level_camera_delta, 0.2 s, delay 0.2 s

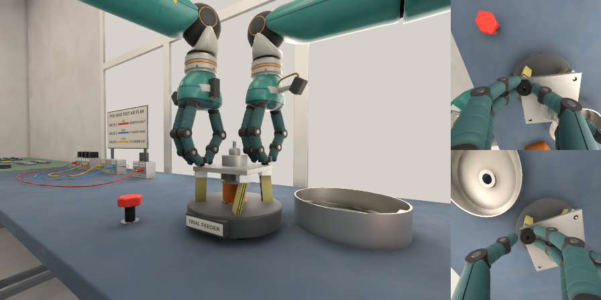R 80 15 394, 0 100 0, -76 0 -64, 25, tips 0 -22 145, 12 21 146, -12 21 146. L -43 18 369, 0 100 0, 69 0 72, 16, tips 0 16 145, 12 -16 146, -12 -17 146. Base. Camera 145, 0 2 100, 100 0 0

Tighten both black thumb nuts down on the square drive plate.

R498501500500392500496t500504500i500496500m500497500 L500500497501607500485t500491497i500506499m500506498
